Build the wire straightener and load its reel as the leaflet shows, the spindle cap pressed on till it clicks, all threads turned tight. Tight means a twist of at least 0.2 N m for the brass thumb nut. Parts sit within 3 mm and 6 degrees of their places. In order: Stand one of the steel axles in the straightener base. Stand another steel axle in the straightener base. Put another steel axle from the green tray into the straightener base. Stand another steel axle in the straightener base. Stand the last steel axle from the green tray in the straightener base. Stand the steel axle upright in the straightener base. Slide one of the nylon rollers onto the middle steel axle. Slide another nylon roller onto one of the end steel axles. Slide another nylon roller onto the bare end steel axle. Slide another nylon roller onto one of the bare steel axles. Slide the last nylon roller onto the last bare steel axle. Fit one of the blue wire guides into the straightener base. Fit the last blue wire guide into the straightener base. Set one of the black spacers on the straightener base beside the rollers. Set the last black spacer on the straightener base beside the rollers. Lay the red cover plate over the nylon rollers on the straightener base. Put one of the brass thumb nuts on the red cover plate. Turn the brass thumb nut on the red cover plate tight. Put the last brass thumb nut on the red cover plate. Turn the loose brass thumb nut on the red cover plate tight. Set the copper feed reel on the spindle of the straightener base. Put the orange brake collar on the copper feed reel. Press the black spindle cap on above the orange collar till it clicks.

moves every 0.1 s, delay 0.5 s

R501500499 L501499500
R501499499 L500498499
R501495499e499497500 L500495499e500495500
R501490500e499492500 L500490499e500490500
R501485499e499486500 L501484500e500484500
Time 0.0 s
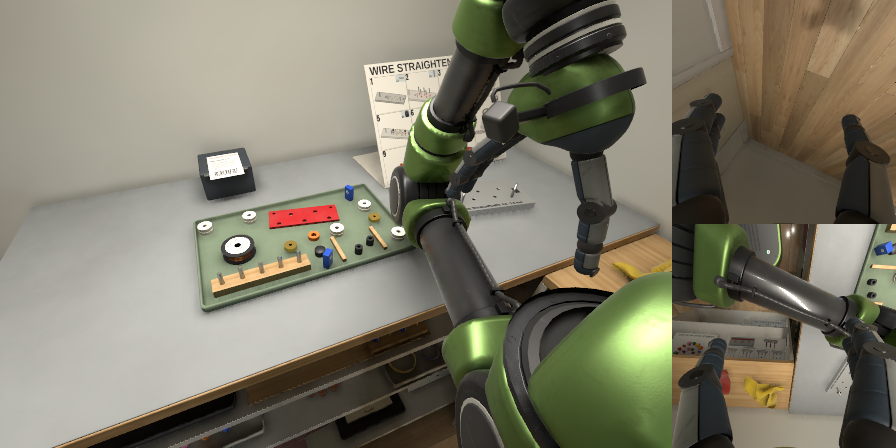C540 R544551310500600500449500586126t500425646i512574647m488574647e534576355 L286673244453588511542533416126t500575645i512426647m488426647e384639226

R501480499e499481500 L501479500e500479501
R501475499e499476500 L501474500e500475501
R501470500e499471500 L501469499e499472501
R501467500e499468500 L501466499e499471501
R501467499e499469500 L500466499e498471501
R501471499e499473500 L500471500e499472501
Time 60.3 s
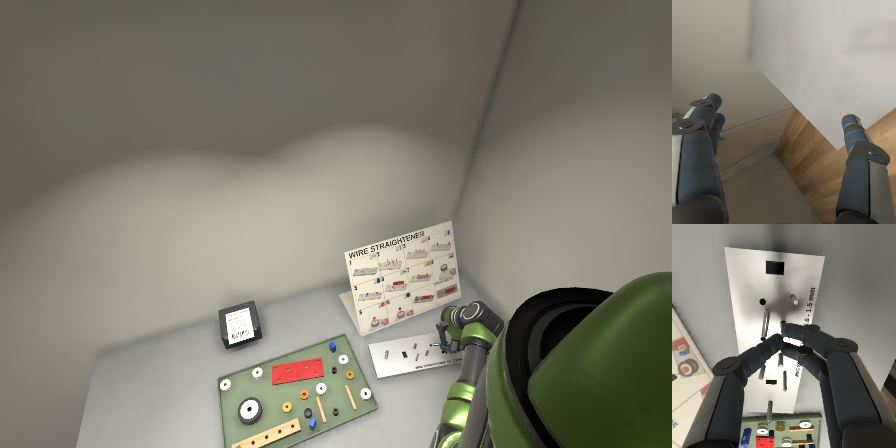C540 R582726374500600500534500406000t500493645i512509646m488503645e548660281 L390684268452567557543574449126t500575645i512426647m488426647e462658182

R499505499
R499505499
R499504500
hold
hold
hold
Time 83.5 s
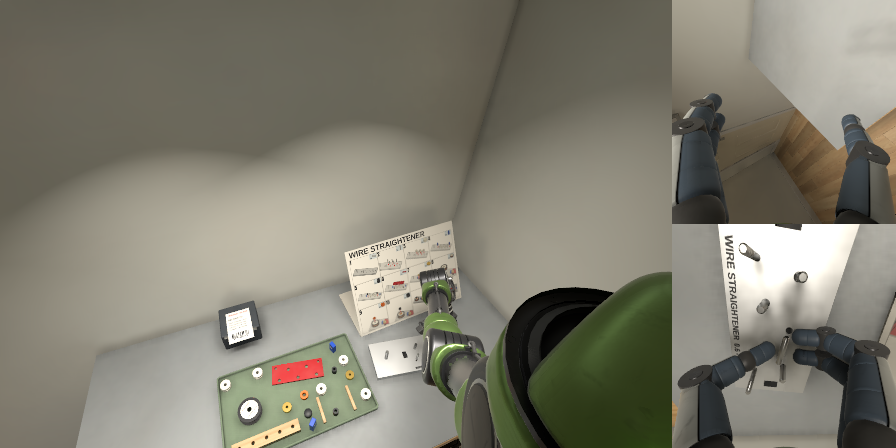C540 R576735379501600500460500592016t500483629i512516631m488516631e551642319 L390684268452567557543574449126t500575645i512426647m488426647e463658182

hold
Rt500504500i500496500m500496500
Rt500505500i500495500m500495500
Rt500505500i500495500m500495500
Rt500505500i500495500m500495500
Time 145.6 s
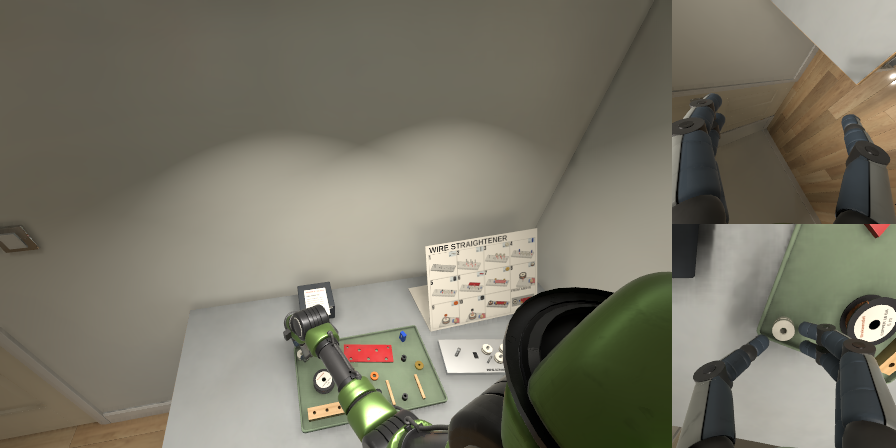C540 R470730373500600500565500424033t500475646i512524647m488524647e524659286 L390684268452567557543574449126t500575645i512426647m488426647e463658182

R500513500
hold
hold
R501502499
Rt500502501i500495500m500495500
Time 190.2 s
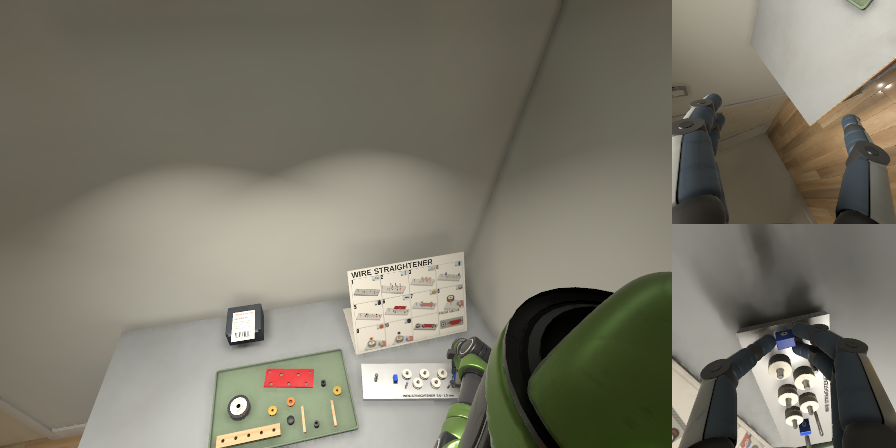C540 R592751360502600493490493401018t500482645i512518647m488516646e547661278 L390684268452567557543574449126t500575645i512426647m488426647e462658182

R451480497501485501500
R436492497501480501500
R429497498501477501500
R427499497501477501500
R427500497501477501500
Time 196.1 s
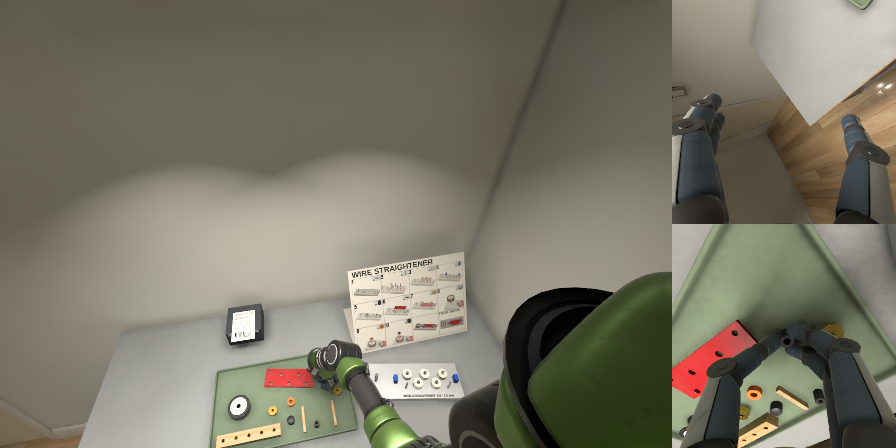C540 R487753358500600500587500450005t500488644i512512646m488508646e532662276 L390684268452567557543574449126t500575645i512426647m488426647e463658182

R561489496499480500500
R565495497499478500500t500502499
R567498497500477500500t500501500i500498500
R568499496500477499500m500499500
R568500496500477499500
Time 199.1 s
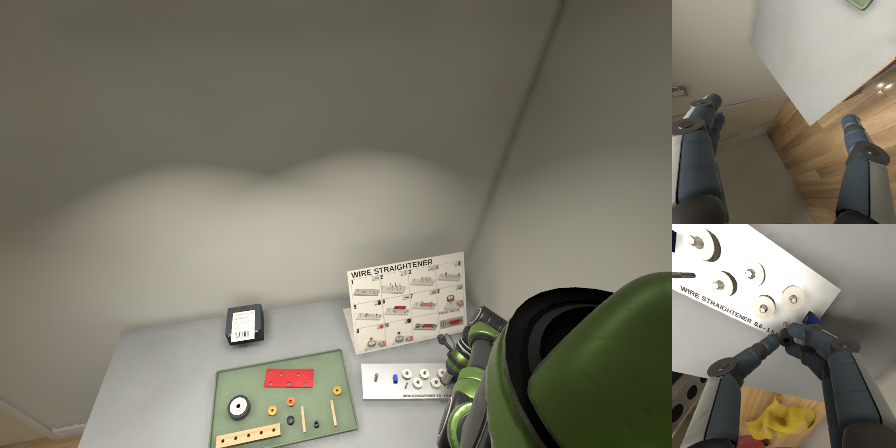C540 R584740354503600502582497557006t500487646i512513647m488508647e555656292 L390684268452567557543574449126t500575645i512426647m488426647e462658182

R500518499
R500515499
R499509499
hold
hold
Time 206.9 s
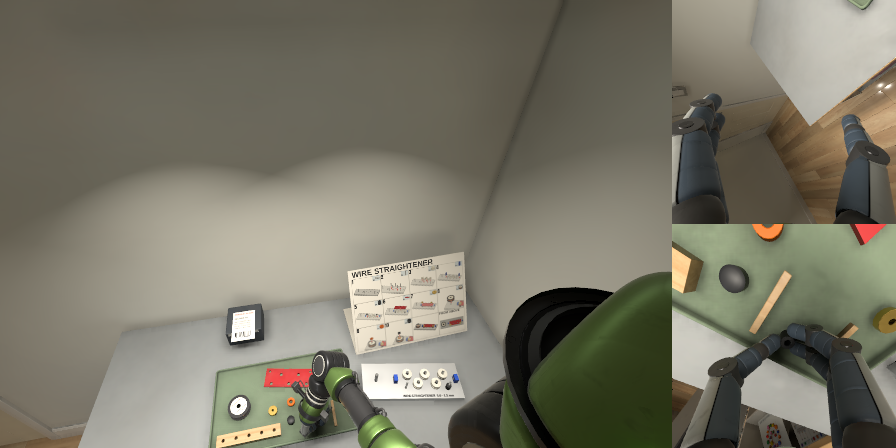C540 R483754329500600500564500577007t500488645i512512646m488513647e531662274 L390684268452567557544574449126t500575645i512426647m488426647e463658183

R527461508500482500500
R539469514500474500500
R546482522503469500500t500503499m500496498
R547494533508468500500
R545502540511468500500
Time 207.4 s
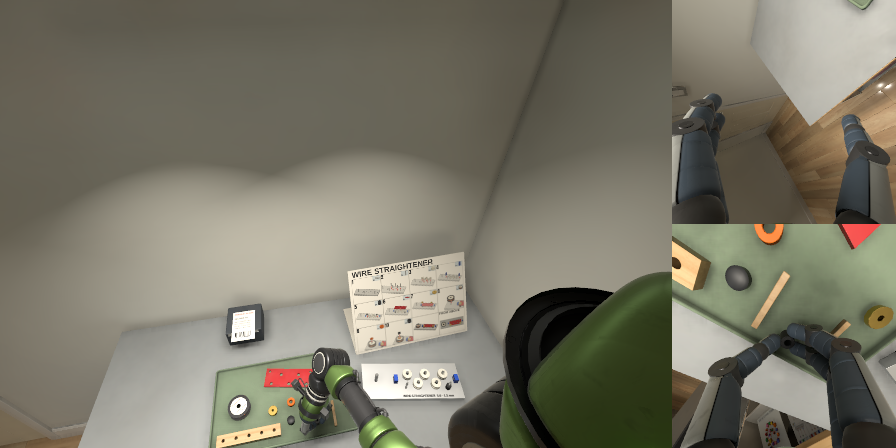C540 R483749329500600500563500578007t500488645i512512646m488513647e533662272 L390684268452567557543574449126t500575645i512426647m488426647e463658182

R545505541512467499500t500504499i500498499m500495499
R546504536511466497500
R547502530508465496500
R548501522505464494500
R550500516501464493500t500503499m500496499
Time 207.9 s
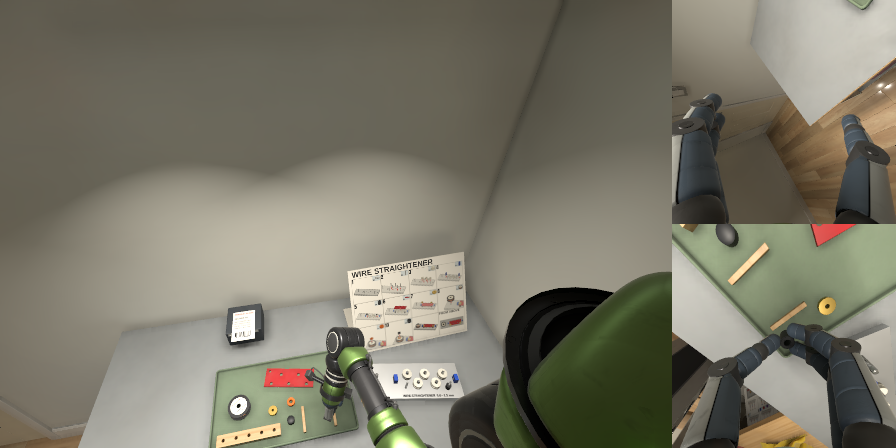C540 R500738338498600505528495596007t500488645i512512646m488513646e534662274 L390684268452567557543574449126t500575645i512426647m488426647e463658183

R551498509498464493500t500502499i500499500m500497499
R553496503494465493500i500501500
R555495498491465493500t500501500m500498499
R557495494489466494500
R554498496490468495500i500499500m500497499
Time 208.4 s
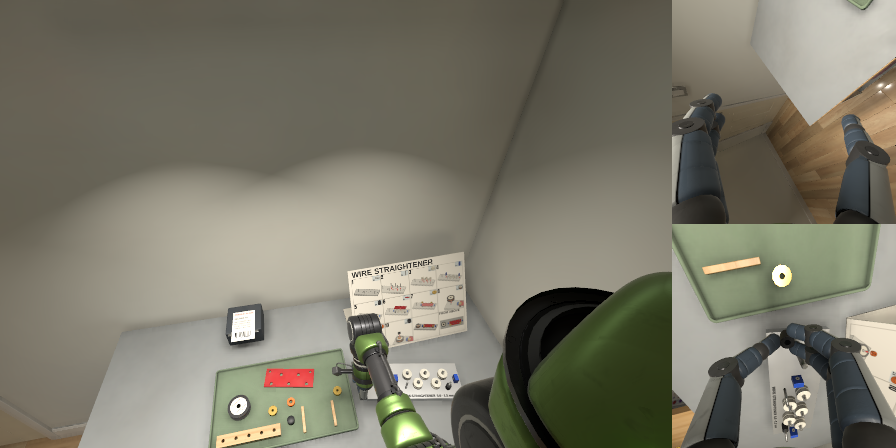C540 R519739352496599516480483596007t500488645i512511646m488513647e535662278 L390684268452567557543574449126t500575645i512426647m488426647e463658182

R548502501493471496500t500502499
R536505505497477497500
R521504504499486498500
Rm500498499
Rm500497499
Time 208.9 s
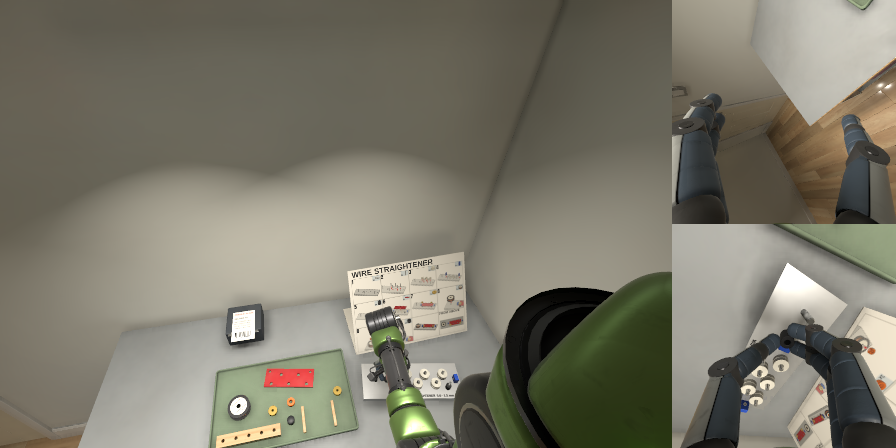C540 R538738353497600506439493579008t500488646i512512646m488513647e536661279 L390684268452567557543574449126t500575645i512426647m488426647e463658182

hold
hold
hold
R500500497
R499502495
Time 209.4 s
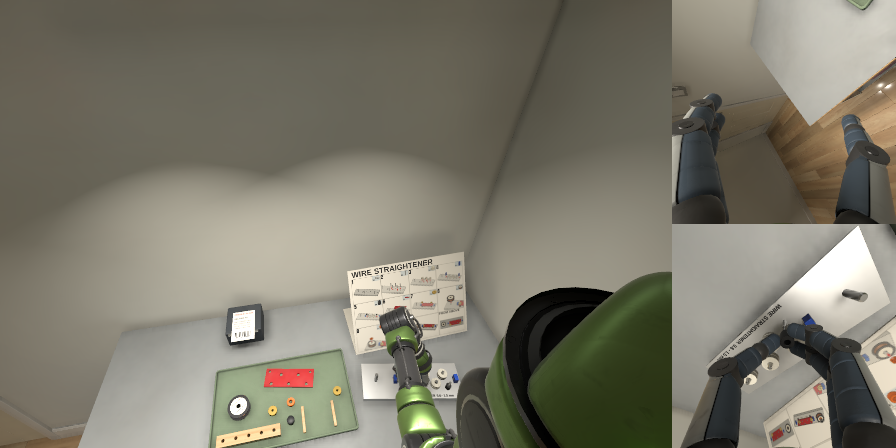C540 R552739354500600500418500558008t500488645i512512646m488513647e538661280 L390684268452567557543574449126t500575645i512426647m488426647e462658182

R500504496
R501507498
R501511500
R501515500
R500518499
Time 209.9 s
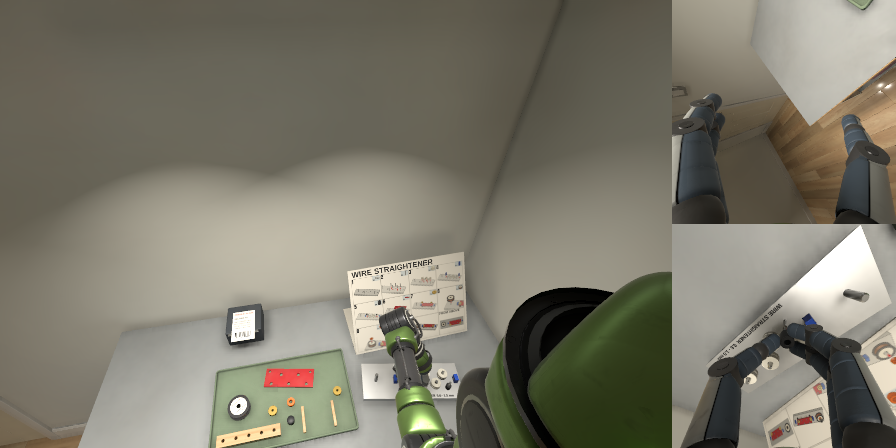C540 R552740353500600500418500558007t500488645i512512646m488513647e538661280 L390684268452567557543574449126t500575645i512426647m488426647e463658182

R500520499
R500518499
R500515499
R500509499
hold
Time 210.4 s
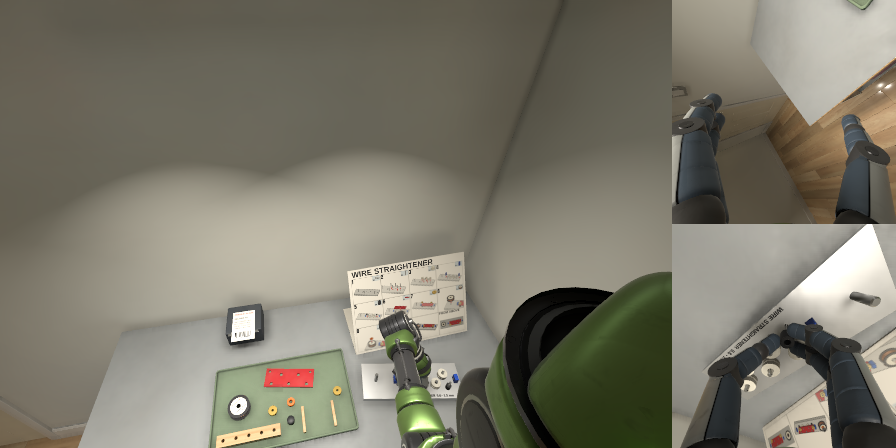C540 R552744353500600500418500558007t500488645i512512646m488513647e538661281 L390684268452567557543574449126t500575645i512426647m488426647e463658183

hold
hold
hold
Rt500501500m500499500
Rt500499500i500501500m500501500
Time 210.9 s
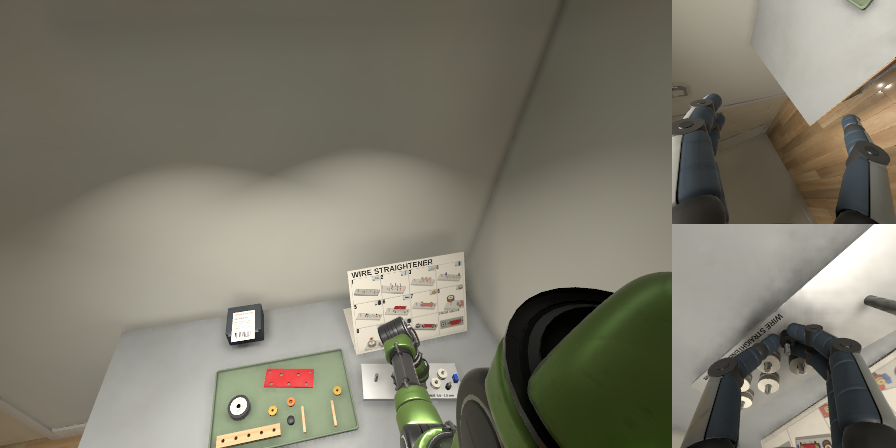C540 R552751353500600500418500558007t500488645i512512646m488513647e538660284 L390684268452567557543574449126t500575645i512426647m488426647e463658182

Rt500498500i500503500m500502500
Rt500497500m500503500
hold
R500497499t500498500m500501500
R499487499500499500500
R497474499500498500500
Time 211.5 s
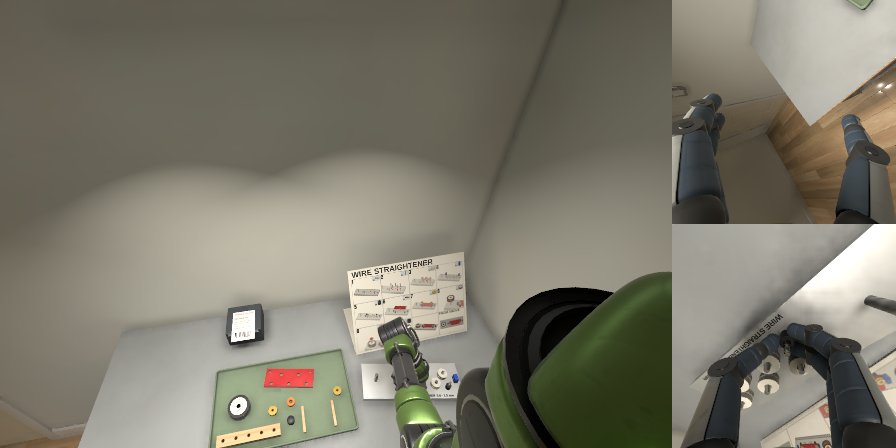C540 R552751353500600500418500558009t500487646i512512646m488513647e538660284 L390684268452567557543574449126t500575645i512426647m488426647e463658183

R489463500500492500500
R479458500500486500500
R466464502500477500500
R455475503500470500500
R449487504500466500500
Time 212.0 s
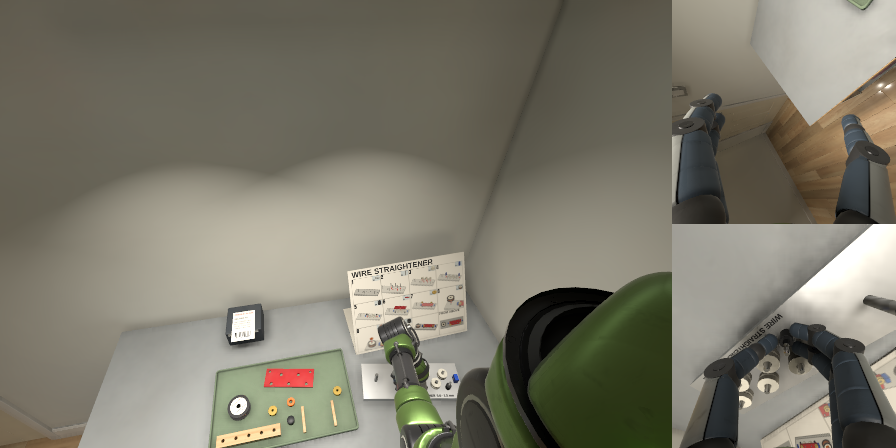C540 R552750353500600500418500557014t500484646i512515646m488515647e538660283 L390684268452567557543574449126t500575645i512426647m488426647e463658182

R447496504500465500500
R452502504500467500500
R458506504500471501500
R473505502500481501500
hold
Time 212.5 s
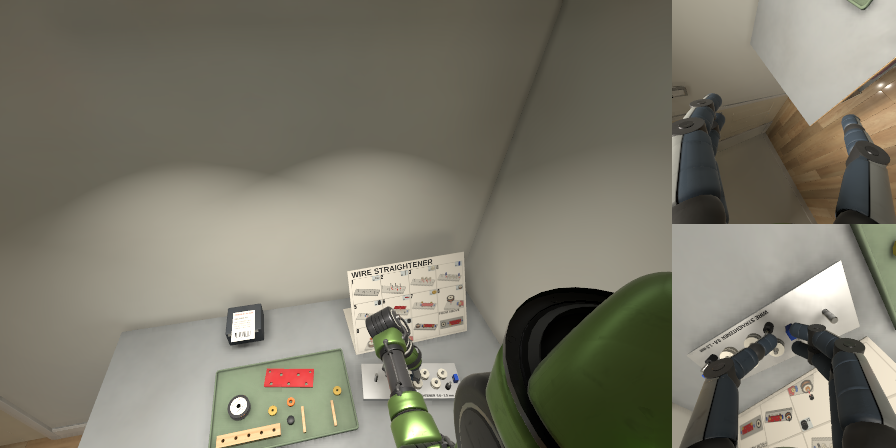C540 R540735355500600500406500533014t500484646i512515646m488515647e535662276 L390684268452567557543574449126t500575645i512426647m488426647e463658183

hold
hold
R500500499
hold
Rt500497501i500503502m500503501
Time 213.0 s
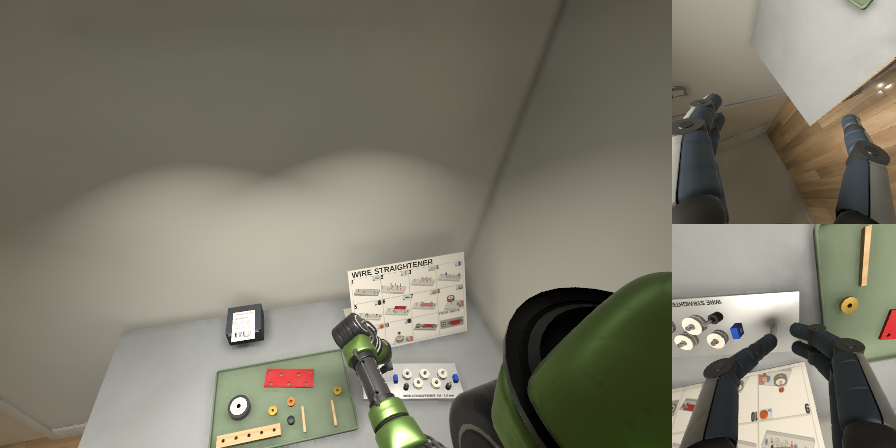C540 R524736356500600500400500494014t500484646i512515646m488515647e533662275 L390684268452567557543574449126t500575645i512426647m488426647e463658182

Rt500483505i500517505m500517504
Rt500462505i500538505m500538504
Rt500451500i500544501m500544501
Rt500461495i500542495m500541495
Rt500476494
Rm500513496
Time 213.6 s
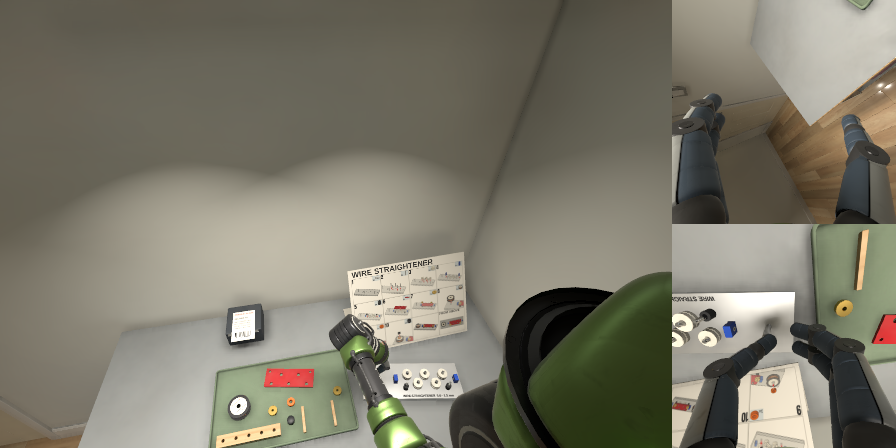C540 R522736356500600500400500492018t500482646i512517647m488517648e533662275 L390684268452567557543574449126t500575645i512426647m488426647e463658183

hold
hold
R487499501500491500500t500508500i500492500m500491500
R473500502500482500500t500512500i500488500m500488500
R459501503500472500500t500511500i500489500m500489500
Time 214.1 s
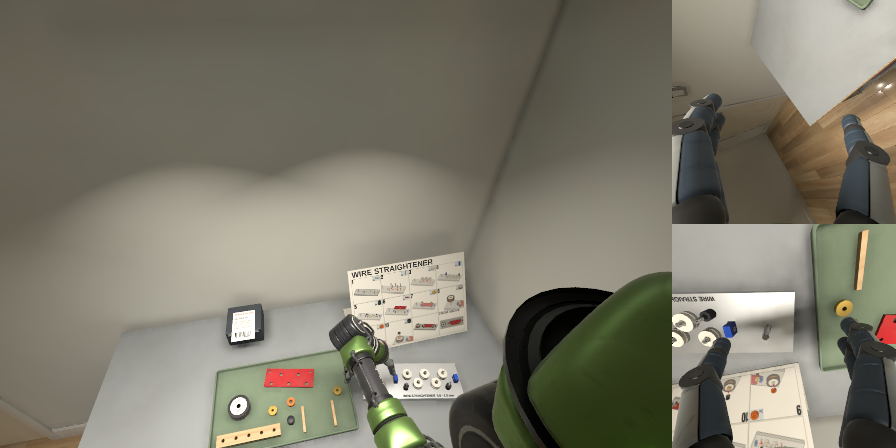C540 R522736356500600500400500492126t500427646i512572647m488572647e533662275 L390684268452567557543574449126t500575645i512426647m488426647e463658183

R451501504500467500500t500511499i500490499m500489499
R447501504500464500500t500511500i500489500m500489500
R446501504500463500500t500511500i500489500m500488500
R446501505501463501500t500512500i500488500m500488498
R447502505501463501500t500511496i500489496m500488494
R447502504500463501500t500511491i500488491m500487488
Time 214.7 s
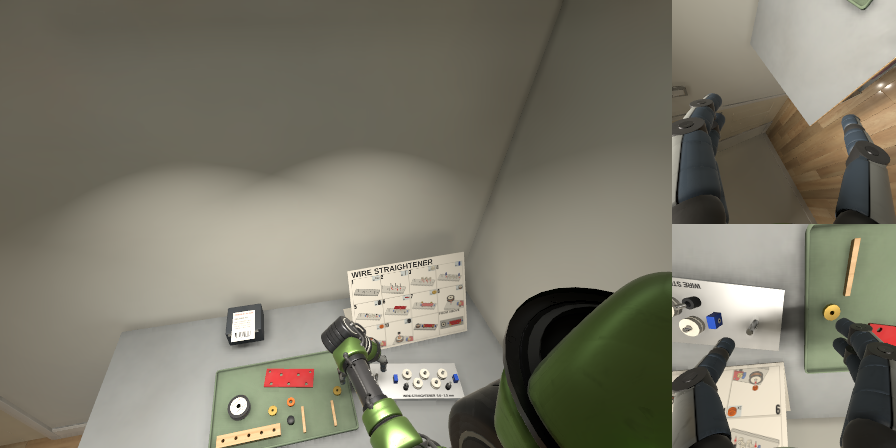C540 R515736357500600500403500476108t500436646i512562647m488562647e532662276 L390684268452567557543574449126t500575645i512426647m488426647e463658183

R446501504500464501500t500511487i500489487m500494494
R446501505500464501500t500505493i500496493m500496493
R446503505500464501500t500504495i500499496m500499497
R447509505500464501500t500502500i500499500m500497497
R450516504501466501500t500502498i500498498m500499498
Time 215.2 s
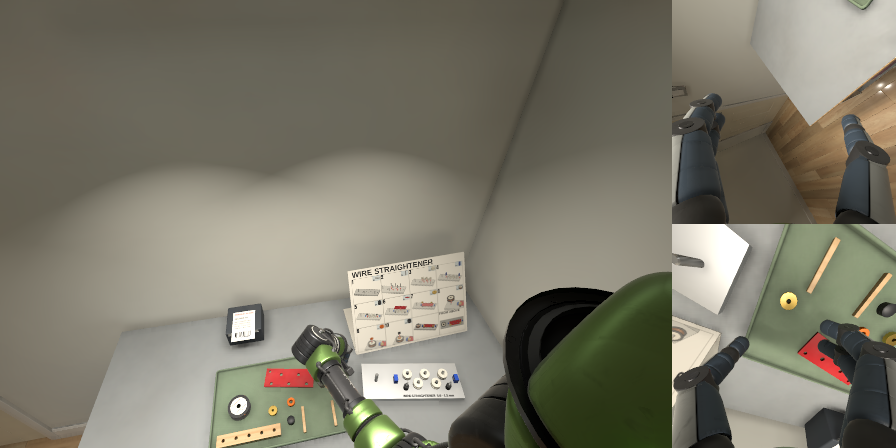C540 R491737360501600500432500426069t500456644i512542645m488541643e526661278 L390684268452567557543574449126t500575645i512426647m488426647e463658182

R462524502501473501500t500502500i500498500m500499500
R475528501500482501500t500499499i500501500m500501500
R488522500500491501500t500501499i500499499m500499499
Rt500504499i500497499m500496499
Rt500506499i500496499m500496499
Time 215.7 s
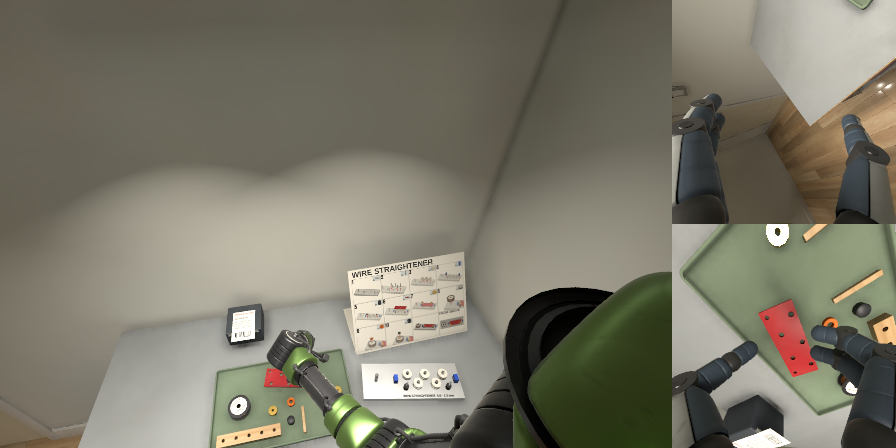C540 R469739362501600499478500402052t500465634i512534635m488534634e518658284 L390684268452567557544574449126t500575645i512426647m488426647e463658182

Rt500499499i500501499m500501500
hold
hold
R501508499t500498500
R501515499
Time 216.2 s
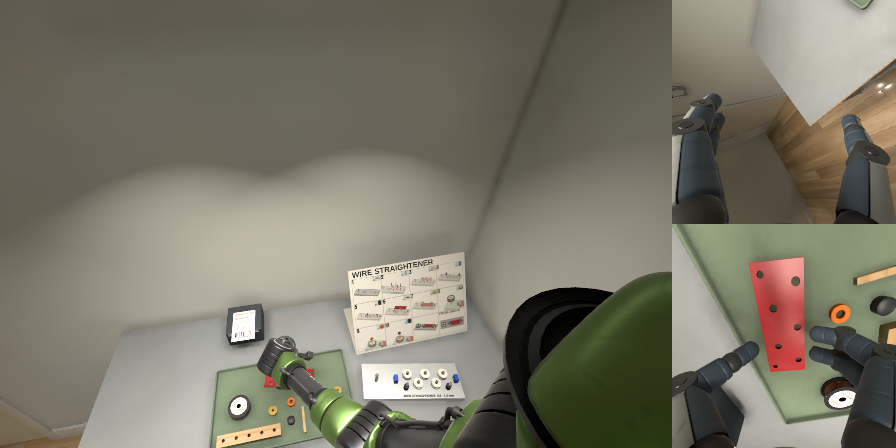C540 R460748363501600500499500400049t500467632i512533634m488532633e513656288 L390684268452567557544574449126t500575645i512426647m488426647e463658182

R501520499500501500500
R501520499
R501518499
R501514499
hold
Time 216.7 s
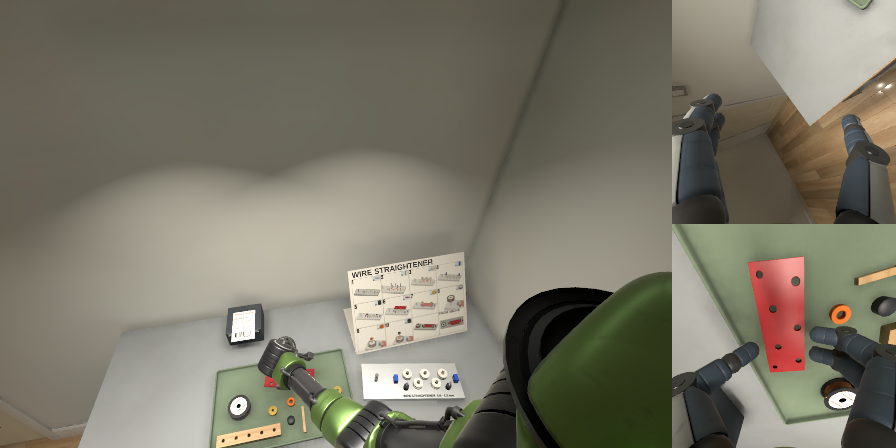C540 R460749363500600500499500400050t500466631i512533633m488533633e513655289 L390684268452567557544574449126t500575645i512426647m488426647e463658182

hold
hold
R501500499t500504498i500496498m500496498
Rt500505498i500495498
Rm500496498
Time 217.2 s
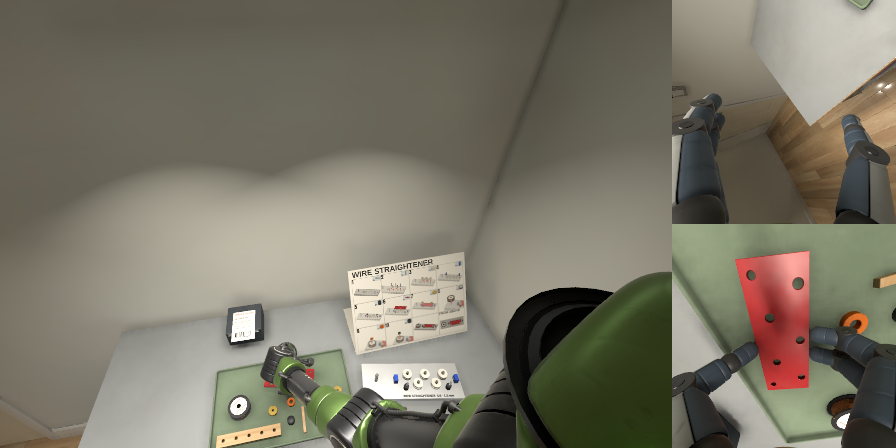C540 R460757363500600500498500400051t500466631i512533633m488533633e509652293 L390684268452567557544574449126t500575645i512426647m488426647e463658182

Rt500504499i500501499m500502500
Rt500501500i500498499m500501500
Rt500505498i500496498m500498499
Rt500507497i500493498m500495499
Rt500508497i500492498m500494499
hold
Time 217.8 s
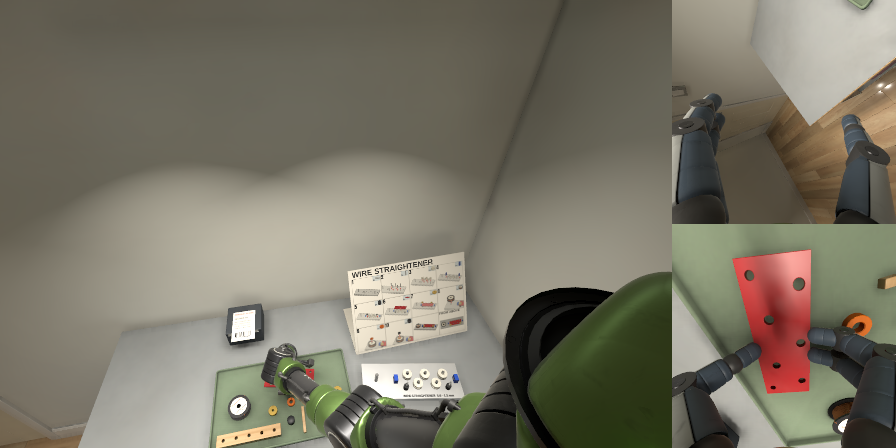C540 R460758363500600500498500400045t500469630i512531631m488532631e508652293 L390684268452567557544574449126t500575645i512426647m488426647e463658182

hold
R501488500
R502475500
R505461500501504500500
R511454499500509500500
R522457498500518500500
R532465498500526500500
R539478498500532500500
R543488498500535500500
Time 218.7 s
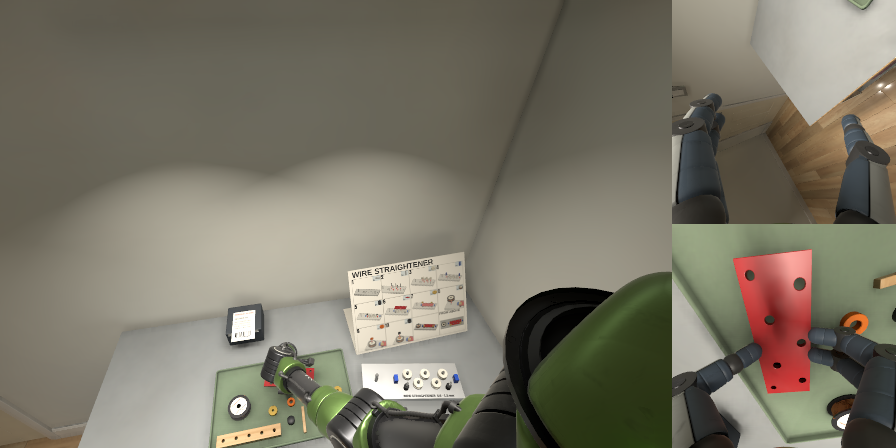C540 R460753363500600500498500400045t500469629i512531631m488531632e513655289 L390684268452567557544574449126t500575645i512426647m488426647e463658182

R544496498500536500500
R544498498500537500500
R544499498500537499500
R544499498500536499500
R544499498500536499500
